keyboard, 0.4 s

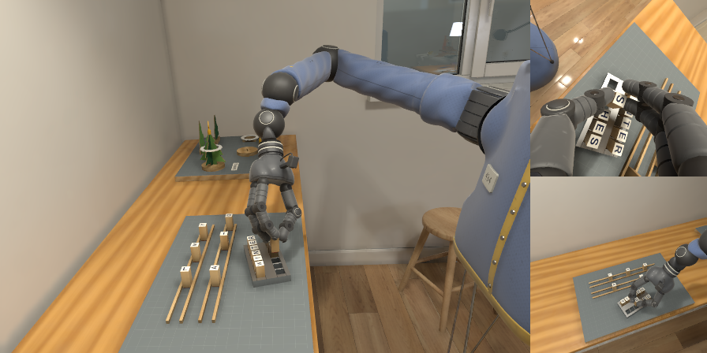R -4 432 753, 1 76 -65, -81 -38 -45, 10, tips 0 -18 176, 15 14 177, -15 16 178. Base. Camera 543, -2 37 93, 100 6 0

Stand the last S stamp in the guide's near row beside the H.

> d1 f16 s1 q1 x10
